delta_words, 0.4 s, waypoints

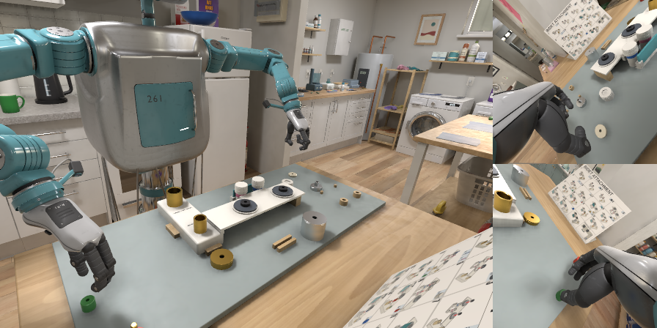R -242 357 342, 3 100 -1, 87 -3 -49, 33, tips 15 23 125, 24 71 126, 6 70 126. L 192 314 907, 0 100 -1, -50 1 86, 26, tips 16 -19 106, 16 -75 108, 6 -44 74. Base. Camera 436, 2 39 92, 100 -5 0

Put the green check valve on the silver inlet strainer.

R left 9 down 20 near 10 tipaway 0t500499500i500500500m500500500 L right 0 open 1t500500500i500500500m500500499 B500500500
